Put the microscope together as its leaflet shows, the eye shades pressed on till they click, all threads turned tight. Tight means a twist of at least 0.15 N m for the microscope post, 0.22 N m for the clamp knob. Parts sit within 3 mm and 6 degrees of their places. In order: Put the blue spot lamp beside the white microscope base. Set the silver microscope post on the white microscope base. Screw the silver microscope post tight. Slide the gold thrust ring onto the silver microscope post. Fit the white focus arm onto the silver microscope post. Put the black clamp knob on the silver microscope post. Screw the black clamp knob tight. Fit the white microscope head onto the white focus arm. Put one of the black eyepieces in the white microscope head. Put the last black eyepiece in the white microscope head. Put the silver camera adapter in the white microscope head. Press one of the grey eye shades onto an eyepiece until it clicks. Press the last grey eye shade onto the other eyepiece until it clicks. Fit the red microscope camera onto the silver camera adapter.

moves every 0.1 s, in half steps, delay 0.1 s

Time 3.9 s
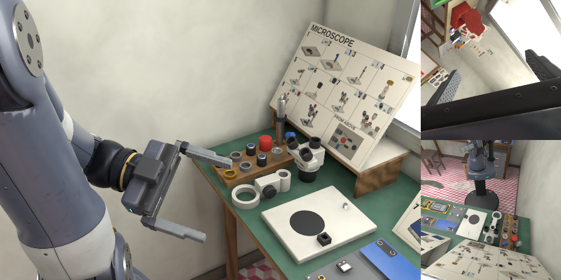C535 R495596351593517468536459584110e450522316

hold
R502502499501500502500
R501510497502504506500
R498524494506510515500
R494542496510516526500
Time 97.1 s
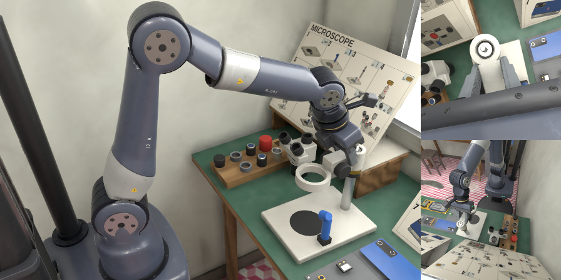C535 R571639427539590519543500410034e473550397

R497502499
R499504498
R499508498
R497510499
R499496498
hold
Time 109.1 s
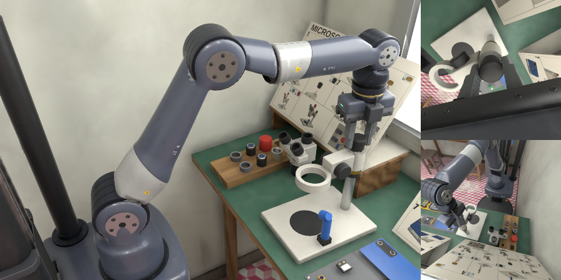C535 R576632430501600501599499512036e495563405

R497506499500538500500
R497506499500534500500
R497504499500534500500
R497504499500540500500
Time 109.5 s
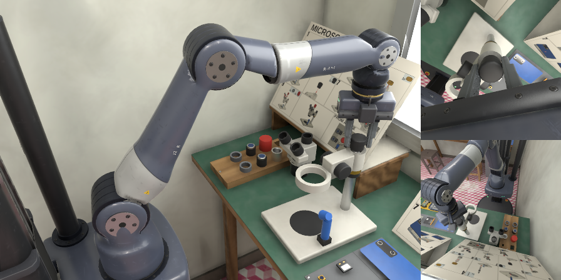C535 R576632430501600501598500480036e495563405

R497504499500564500500
R497504499500588500500
R497504499500600500500
R497504499500598500500
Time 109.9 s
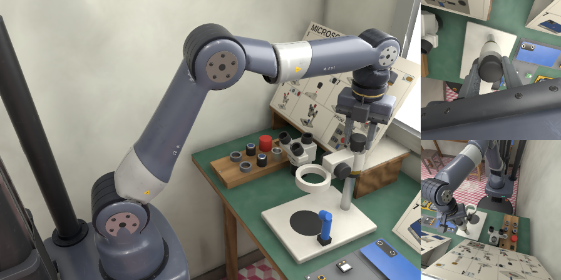C535 R576632430501600501573500431036e495563405

R497504499500576500500
R497504499500550500500
R497504499500538500500
R497504499500536500500
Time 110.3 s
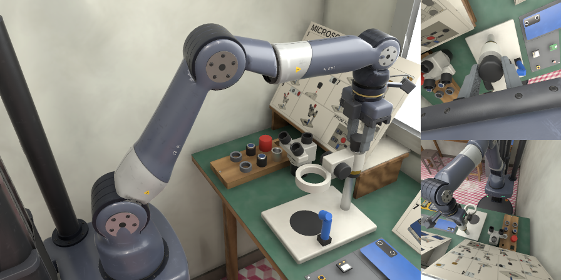C535 R576632430501600501534500406036e495563405

R497504499500534500500
R497504499500534500500
R497504499501534502500
R497504499501534502500
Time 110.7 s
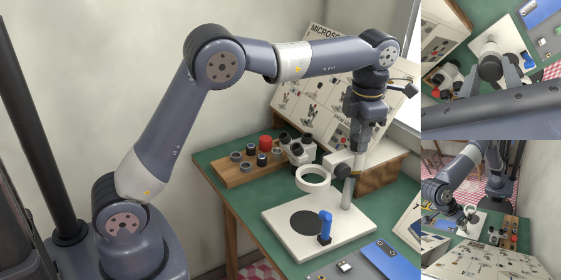C535 R576632429501600501508501400036e495563405

R497504499500536500500
R498504501500536500500
R498504501500534500500
R498504501500538500500
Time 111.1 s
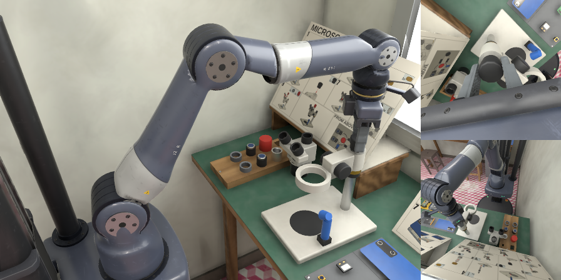C535 R576632429501600501482501402036e495563405

R497504499502562499500
R497504499502590499500
R498504501501602502500
R498504501503604501500
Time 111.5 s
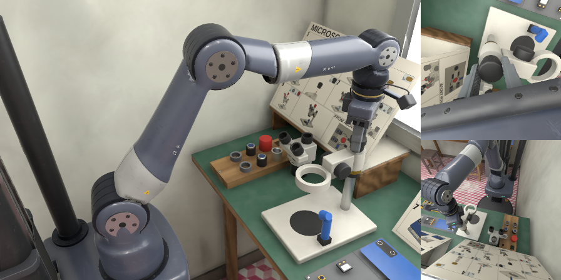C535 R576632429501600500440501420036e495563405

R498504501502604499500
R498504501500604500500
R498504501500602500500
R498504501502602499500
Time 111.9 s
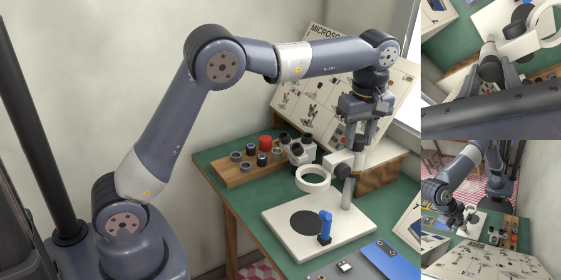C535 R576632429500600501401500485036e495563405

R498504501502604499500
R498504501500604500500
R498504501500604500500
R498504501500596500500
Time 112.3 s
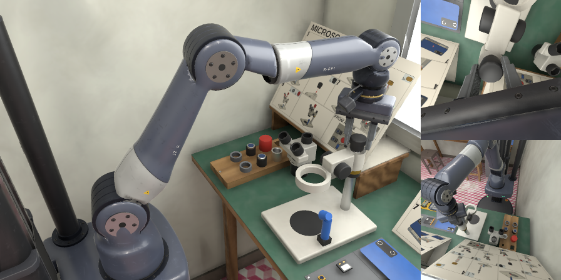C535 R576632429500600501418500558036e495563405

R498504501500560500500
hold
R498504501500504500500
hold
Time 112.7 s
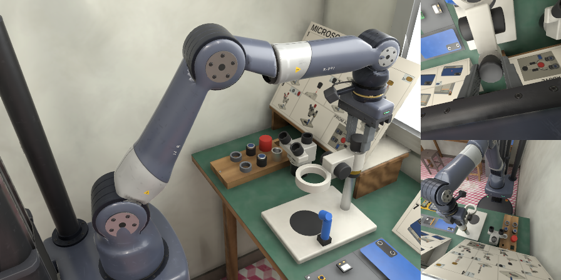C535 R576632429501600501452500588036e495563405

R499498498
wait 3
R498500501500500500510
hold
hold
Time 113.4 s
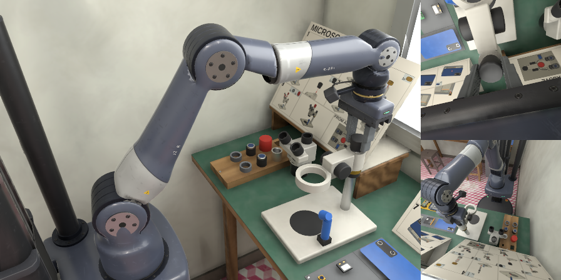C535 R576632430500600501452500588040e495563405

R499498498
R499498498500496500500
R499500498500464500500
R497504499500422500500
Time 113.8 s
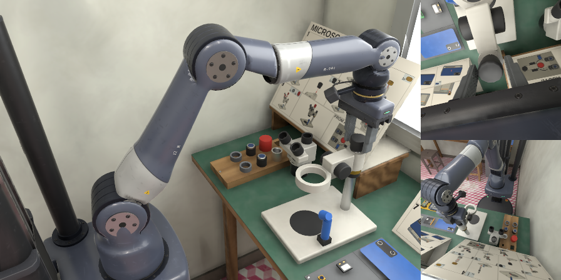C535 R576632430500600501448500586046e495563405

R497502499500400500500
R498500501500394500500
R500498500500394500500
R499500498500394500500
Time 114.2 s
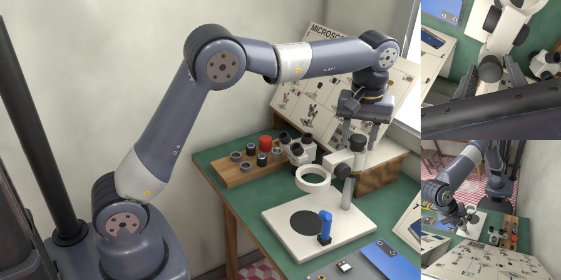C535 R576633430500600501404500528046e495563405

R499500498502394499500
R497498499502394499500
R497498499500394500500
R499498498500394500500
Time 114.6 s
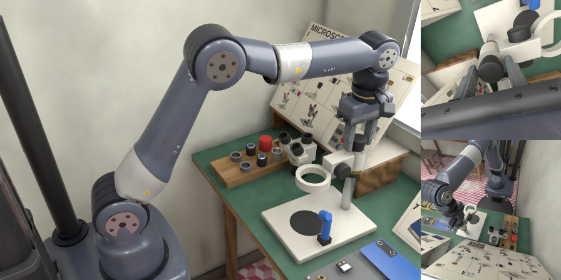C535 R576633430500600501413501450046e495563405

R499498498500392500500
R497498499499394498500
R497500499499394498500
R497500499500394500500
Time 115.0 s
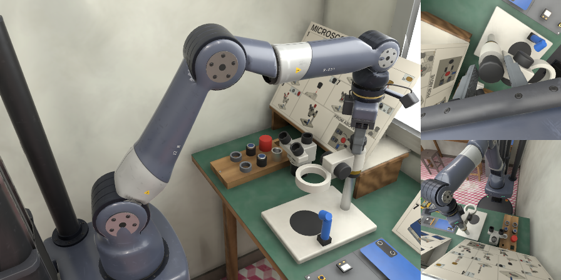C535 R576633430501600501476501403046e495563405

R499498498500394500500
R500498500500394500500
R499498498500394500500
R497500499500392500500
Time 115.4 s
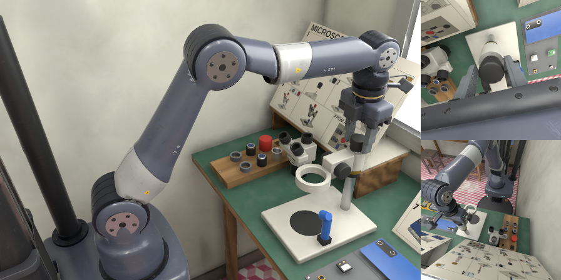C535 R576633430500600501553501415046e495563405

R497498499500392500500
R498498501499394498500
R499498498499394498500
R499498498500392500500
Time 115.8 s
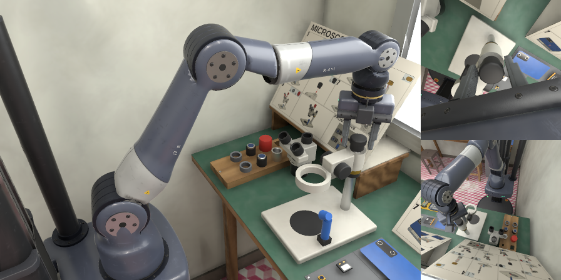C535 R576633430501600501598500480046e495563405

R499500498500392500500
R497500499500394500500
R497498499500394500500
R499498498500394500500
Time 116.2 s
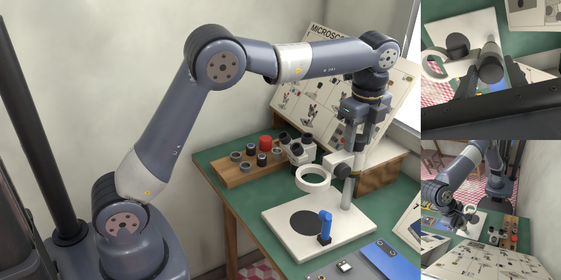C535 R576633430500600501582499557046e495563405

R499498498499392498500
R497498499499396498500
R498498501500432500500
R500500500500472500500
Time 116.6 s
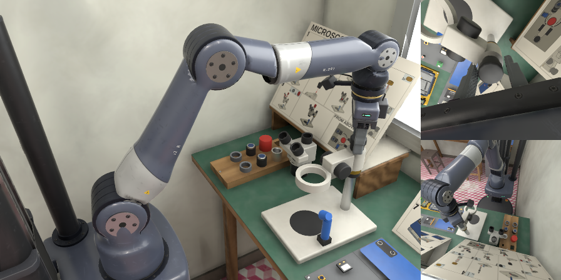C535 R576633430501600500519499598046e495563405

R499500498
hold
R497498499502500499460
R497498499502500499460
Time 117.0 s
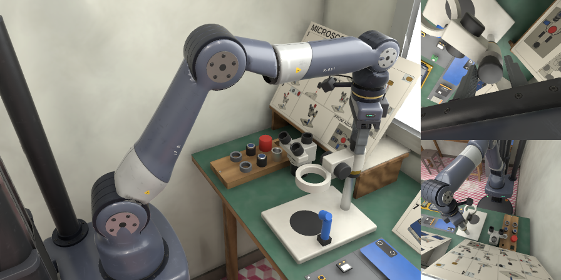C535 R576633430501600501513499599046e495563405

R499498498500500500460
R500498500500500500490
R498498501500504500490
R498498501500538500490
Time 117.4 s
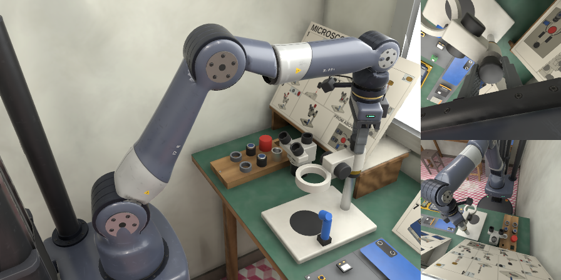C535 R576633430501600501513499599036e495563405

R500498500500578500500
R500498500500600500500
R498498501500604500500
R498498501500584500500
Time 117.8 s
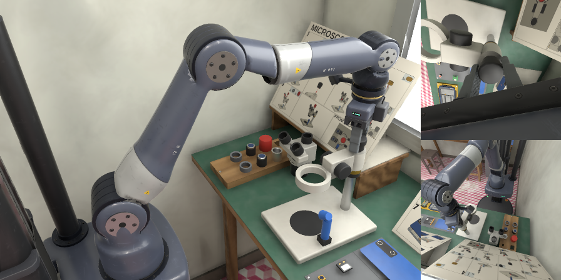C535 R576633430501600501566499575036e495563405

R498498501500556500500
R498498501501540502500
R498498501501536502500
R497498499500534500500
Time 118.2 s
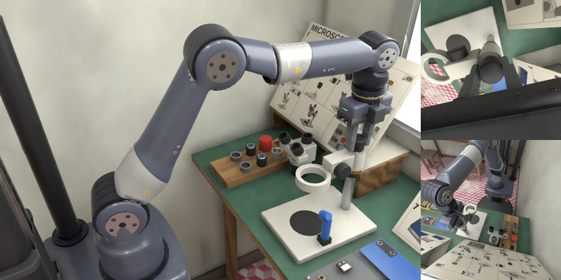C535 R576633430501600501591499541036e495563405

R498498501500534500500
R498498501501536502500
R498498501500536500500
R498498501500536500500
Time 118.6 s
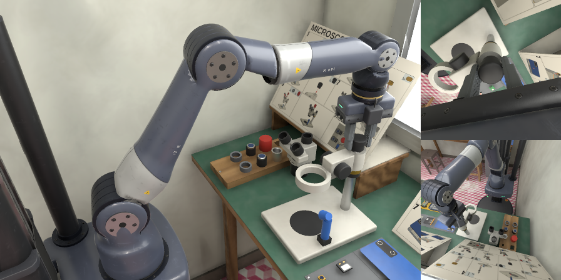C535 R576633430501600501599499516036e495563405

R498498501501536502500
R498498501501534502500
R497498499500534500500
R497498499500536500500
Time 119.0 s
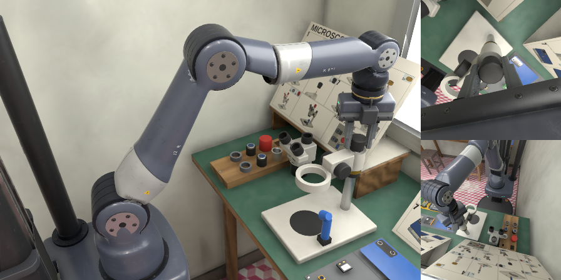C535 R576633430501600500599499489036e495563405

R498498501501536502500
R498498501503534501500
R498498501502534499500
R498498501500536500500
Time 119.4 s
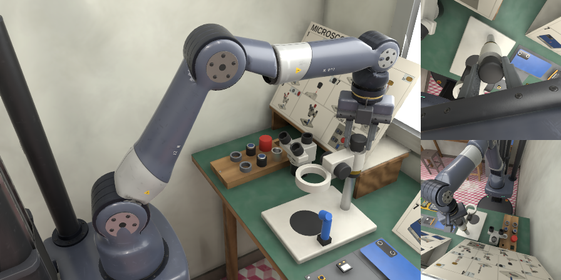C535 R576633430501600501593500463036e495563405

R498498501501538502500
R498498501503558501500
R498498501502586499500
R498498501501604502500
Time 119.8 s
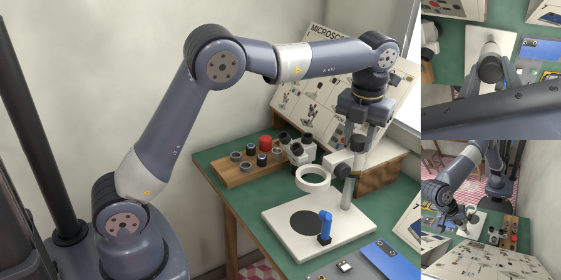C535 R576633430501600501564500423036e495563405

R498498501503604501500
R498498501502584499500
R498498501502556499500
R498498501502538499500
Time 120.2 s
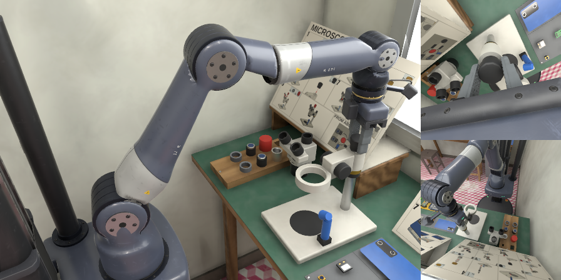C535 R576633430501600500511500401036e495563405

R498498501502534499500
R498498501502536499500
R498498501502538499500
R498498501502558499500
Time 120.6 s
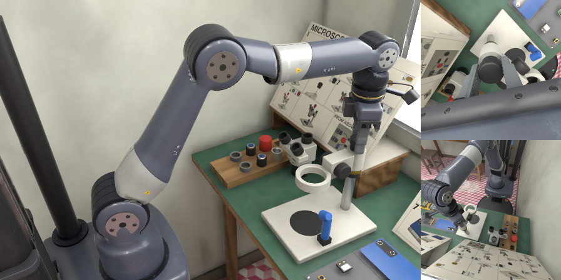C535 R576633429501600500484500401036e495563405

R498498501502586499500
R498498501502602499500
R498498501502606499500
R498498501502608499500
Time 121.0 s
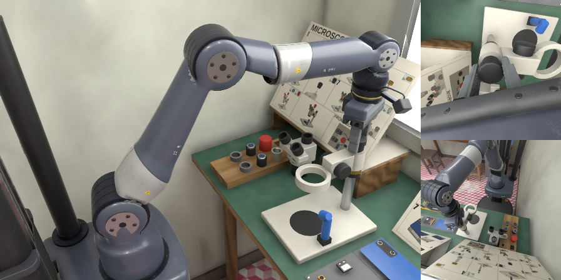C535 R576633429500600500427500431036e495563405

R498498501502606499500
R498498501502606499500
R498498501502606499500
R498498501502606499500
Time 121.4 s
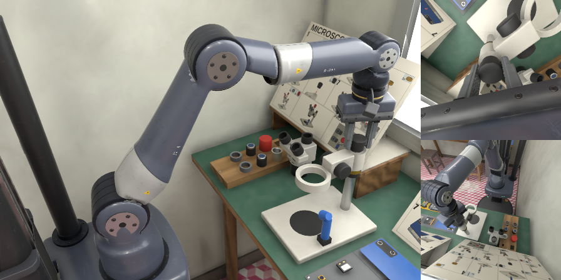C535 R576633429500600501400500506036e495563405

R498498501500606500500
R498498501500606500500
R498498501500604500500
R498498501500570500500
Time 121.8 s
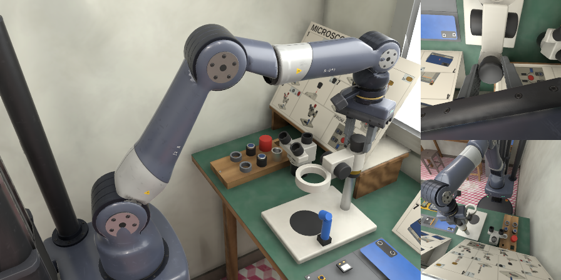C535 R576633429500600501434499575036e495563405

R498498501500528500500
hold
hold
R498498501499500498510
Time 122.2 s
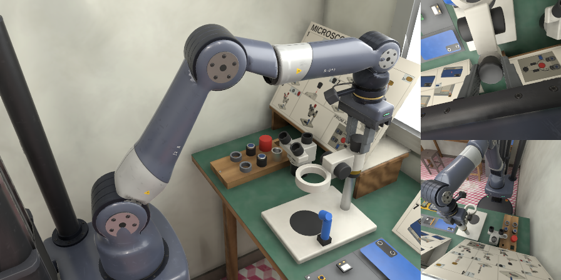C535 R576633430500600501453499588036e495563405

hold
hold
hold
R499498498500482500500
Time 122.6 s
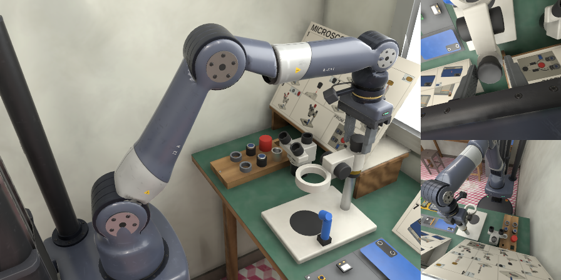C535 R576633430501600500453500588046e495563405

R499498498500442500500
R499500498500408500500
R499500498500394500500
R499498498500392500500
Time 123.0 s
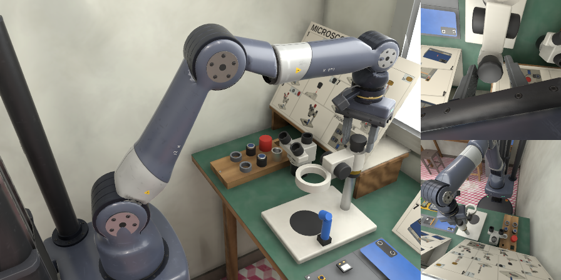C535 R576633430501600501417500556046e495563405

R497498499500394500500
R497498499500394500500
R497498499500392500500
R499498498500392500500
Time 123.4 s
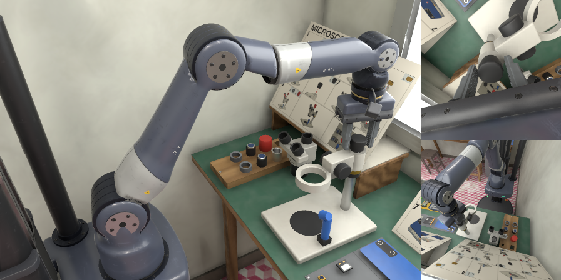C535 R576633430501600501402501478046e495563405

R499498498500392500500
R499500498500394500500
R497500499500394500500
R497498499500394500500
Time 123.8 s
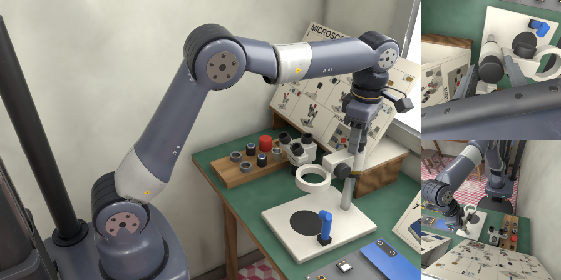C535 R576633430501600501449501414046e495563405

R498498501500394500500
R500498500500394500500
R499498498500394500500
R499498498500394500500
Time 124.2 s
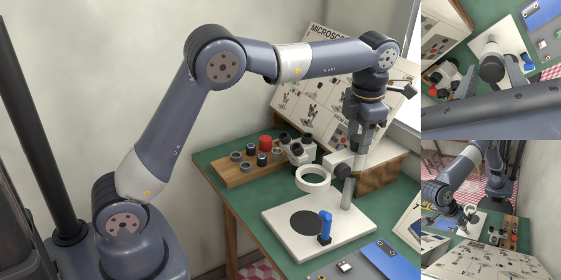C535 R576633430500600501526501404046e495563405

R497498499500394500500
R497500499500394500500
R497500499500394500500
R499498498499394498500
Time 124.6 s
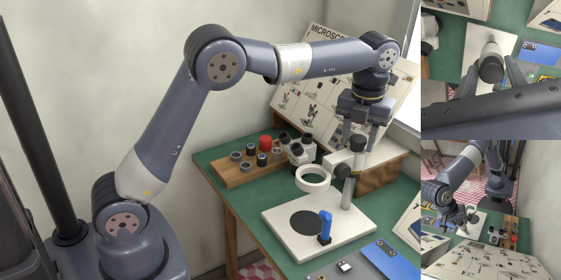C535 R576633430500600501588500452046e495563405

R499498498499394498500
R497498499500392500500
R497500499500392500500
R499498498500394500500
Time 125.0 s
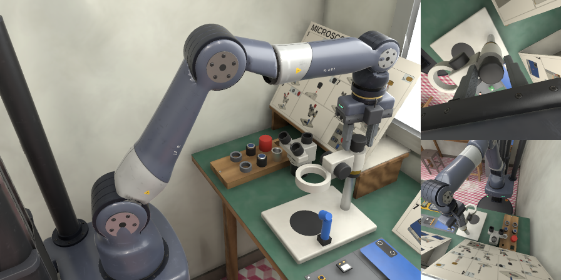C535 R576633430500600501595500531046e495563405

R499498498500394500500
R499498498500394500500
R497498499500392500500
R497498499502410499500
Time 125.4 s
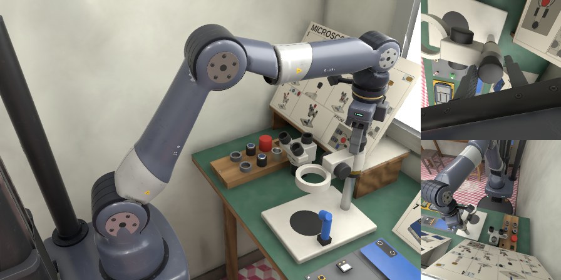C535 R576633430500600501544499590046e496563405

R498498501502452499500
R499498498499486498500
R499500498
hold
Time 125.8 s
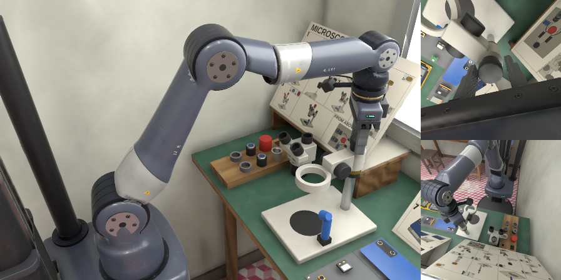C535 R576633430501600501513499599046e495563405

R498498501500500500460
R497498499500500500460
R499498498500500500460
R498500501502500499462
hold
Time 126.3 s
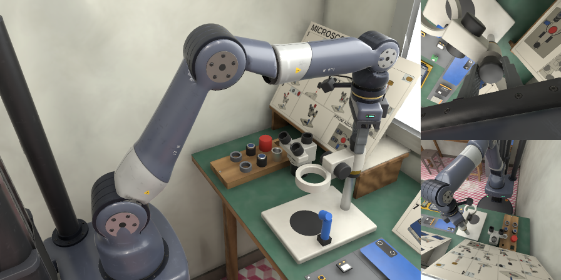C535 R576633430500600501513499599036e495563405

hold
R500500500501518502500
R500500500501558502500
R498500501502592499500
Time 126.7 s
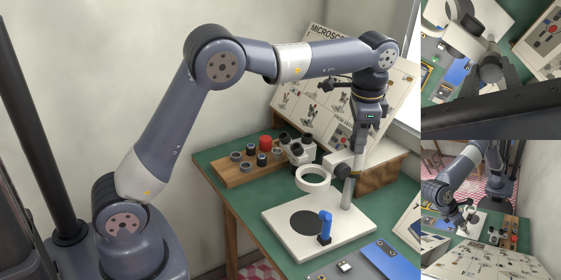C535 R576633430500600501518499598036e495563405

R498500501500606500500
R500500500500608500500
R498500501502606499500
R498500501500606500500
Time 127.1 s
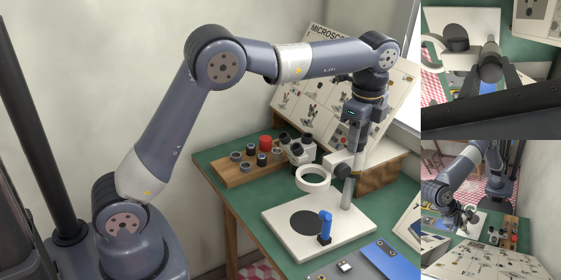C535 R576633430500600501580499560036e495563405

R498500501500608500500
R498500501502606499500
R498500501502606499500
R498500501500596500500
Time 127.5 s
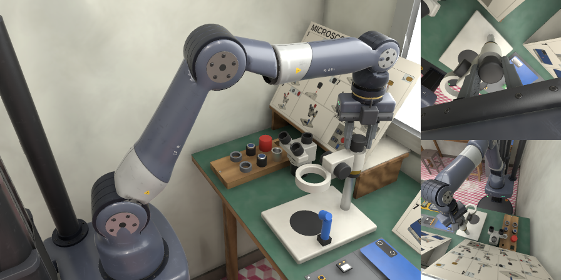C535 R576633430500600501599500483036e495563405

R498500501500568500500
R498500501500544500500
R498500501500536500500
R498500501500536500500
